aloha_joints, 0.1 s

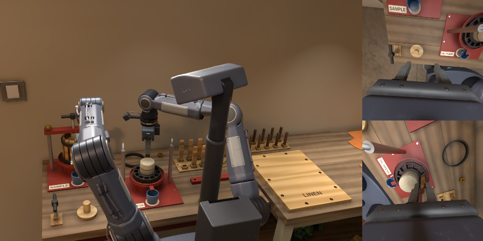R joints -23 46 30 66 -34 90 -22, 472 54 159, 0 -1 -100, 96 -27 0, 17. L joints 6 -7 10 101 -19 88 5, 331 285 212, 0 0 -100, -1 -100 0, 62. Torso joints 430. Base. Camera -809 387 988, 83 -30 -46, -31 -95 7
[0.103, -0.121, 0.177, 1.756, -0.326, 1.536, 0.079, 0.56, -0.402, 0.797, 0.519, 1.147, -0.599, 1.573, -0.377, 0.15, 0.430, 0.000, 0.000, 0.000]

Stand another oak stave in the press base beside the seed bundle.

[0.103, -0.121, 0.177, 1.757, -0.326, 1.535, 0.079, 0.56, -0.415, 0.793, 0.519, 1.108, -0.594, 1.612, -0.387, 0.15, 0.430, 0.000, 0.000, 0.000]
